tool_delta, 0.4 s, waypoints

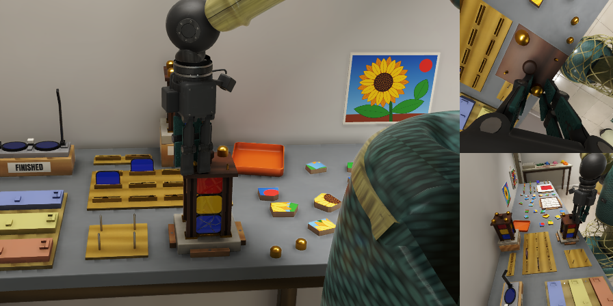R -50 452 1012, 0 100 0, 38 0 -92, 25. Base. Camera 1426, 1 40 92, 100 -3 0

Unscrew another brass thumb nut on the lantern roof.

R499501499500500500483 B500500500
